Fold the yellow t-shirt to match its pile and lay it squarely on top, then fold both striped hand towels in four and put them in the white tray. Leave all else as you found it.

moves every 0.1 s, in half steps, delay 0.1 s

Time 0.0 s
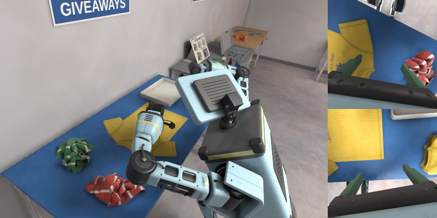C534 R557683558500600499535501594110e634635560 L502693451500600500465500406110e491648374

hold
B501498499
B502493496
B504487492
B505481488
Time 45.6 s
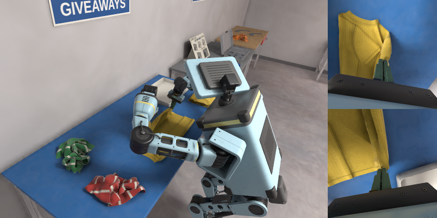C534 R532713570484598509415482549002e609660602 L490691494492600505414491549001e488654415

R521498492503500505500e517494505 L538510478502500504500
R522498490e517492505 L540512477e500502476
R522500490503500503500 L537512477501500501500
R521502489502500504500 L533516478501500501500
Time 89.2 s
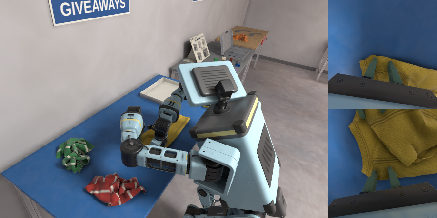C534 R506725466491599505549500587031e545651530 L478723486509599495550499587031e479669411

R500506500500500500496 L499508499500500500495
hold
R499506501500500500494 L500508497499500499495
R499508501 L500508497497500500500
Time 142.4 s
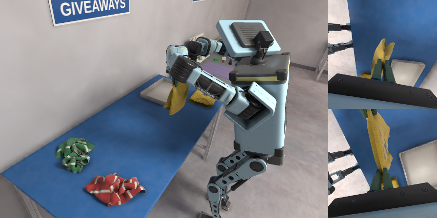C534 R550655572494599491418500557007e614610624 L531653544505599508417500556007e528589462

R493500505501484501500 L507500490500486500500
R496502504500490500500 L504502493499490499500
hold
hold
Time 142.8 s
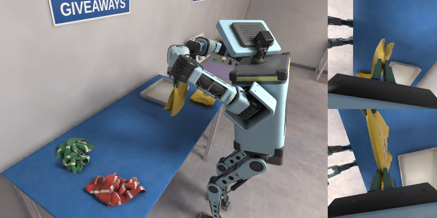C534 R549655572494599490413500550007e614610623 L532653542505599509413500549007e528588460

hold
R500500500
hold
hold
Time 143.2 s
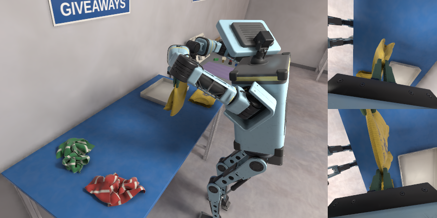C534 R549655572494599490413500550007e614610623 L532653542505599509413500549007e528588460

hold
hold
hold
hold
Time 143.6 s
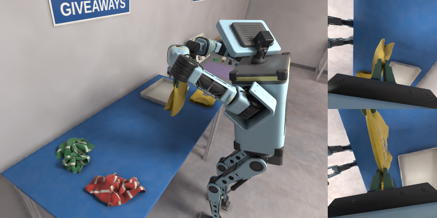C534 R549655572494599490413500550007e614610623 L532653542505599509413500549007e528588460

hold
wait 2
R499500501500498500500 L501500499500498500500
R496500502500494500500 L503500497500494500500
R493500502499488501500 L505500497499488501500
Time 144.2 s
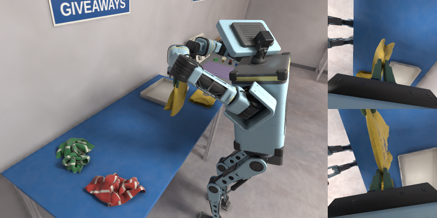C534 R549655573494599490413500550007e614610623 L532653542505599509413500549007e528588460

R489500501497482503500 L508500494497482503500
R483500501497476503500 L511498491496476504500
R479500500496472502500 L513498488495472503500
R476500497495470503500 L513500488495470503500
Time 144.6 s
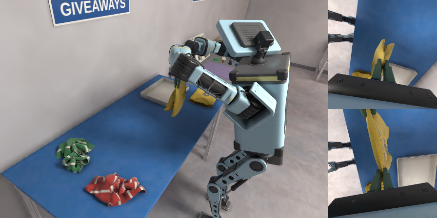C534 R546655573494599488407499536007e612612622 L534653541502600507406499535007e529585460

R476500494495468506500 L512500487496470504500e513476501
R476498494496468504500 L512498487496470504500
R475498491496470504500 L513500485496470504500
R475500486497470506500 L512502484496470504500
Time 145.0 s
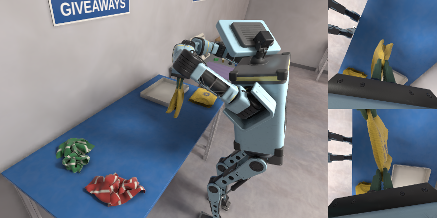C534 R541655572495598483401498516007e610613620 L536653538498600504401497516007e531582460

R474500484496472507500 L509500484496470504500
R475500483496472507500 L508498483496470504500
R476500484497472506500 L506498484496472507500e514478502
R476500481497470506500 L508498485496472507500e516476503
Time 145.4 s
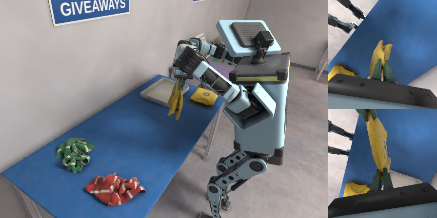C534 R536655569495598479400493495007e606615617 L538653535494600500400494494007e533579459

R475498480496470507500 L509500484496472504500e514480505
R473500476498472509500 L506500481497472506500
R472500472498472509500 L505500480496470507500
R471498466498470509500e477496469 L505498480496470507500e504494498
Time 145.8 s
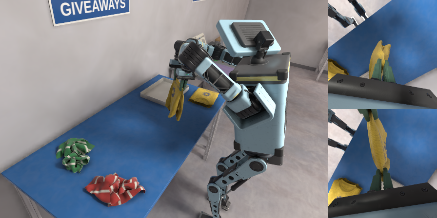C534 R531655565495597476404488474007e601616612 L539653531489599496404489473007e536574460

R470500465498470509500 L503500479496470507500e497504497
R468500461498470509500 L499500477498470509500e500500494
R466502457498470509500 L500502476498470509500e505492494
R468498455498472511500 L500500476496472510500e503496497
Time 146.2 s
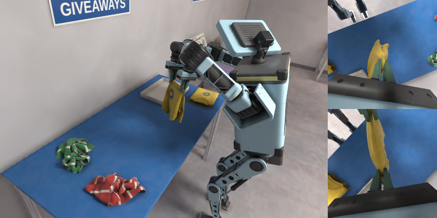C534 R524655557494596473413482454007e596616604 L540653527485598491414482453007e537573459

R468498455498472511500 L500498476496472510500e495504493
R469500454496472510500 L497500476496472510500e498500493
R469500451496472510500 L496500475496472510500e504494496
R470502449496472510500 L494502473496472510500e500500494
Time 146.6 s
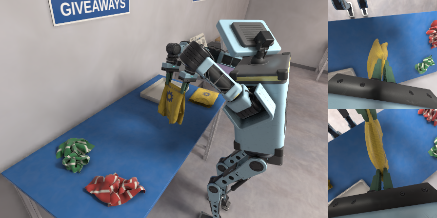C534 R517655547493595470426475437007e590616594 L540653521480597485427475436007e537573458

R470500446496472513500 L494500473496472513500e493508493
R470502444496472513500 L493502472496472513500
R470504444496474513500 L493504472496474513500
R475506450498478511500 L493506475496478510500
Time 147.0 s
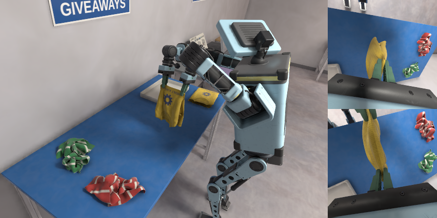C534 R510655534492594466446467423007e585616579 L538653515475594477446467422007e536573456

R481502461498482511500 L493504481498482509500e496506496
R487502472498488509500 L495502485497488506500e490514493
R491502484499492504500 L497502492499492504500e490514496
R497500492 Le496506499
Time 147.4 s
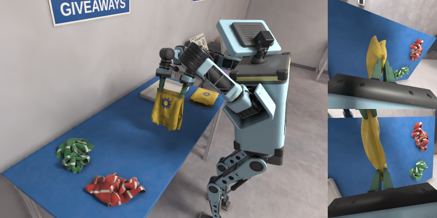C534 R506656527490592463457463418007e583617571 L537654511473592473458463417007e535575455

hold
L501500499
hold
hold
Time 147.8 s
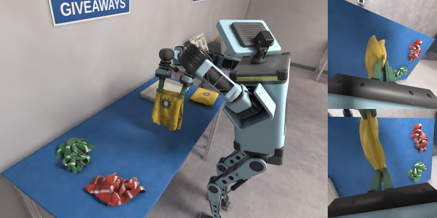C534 R506656526490592463458463417007e583617571 L537654511472592472459463417007e535575455

hold
B500499500
B499497500
B499493500
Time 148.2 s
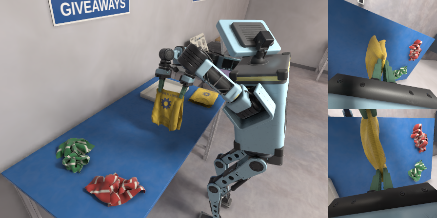C534 R506656526490592463458463417007e583617571 L537654510472592473459463417007e535575455

B498490500
B498486500
B497483500
B496480500
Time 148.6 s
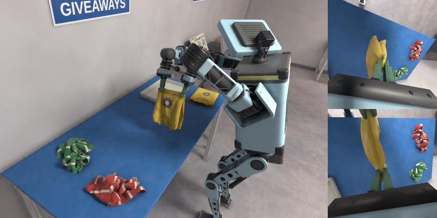C534 R509656530490592463458463417007e587617576 L540654514472592473459463417007e539575460

B496477500
B496475500
B495472500
B494470500
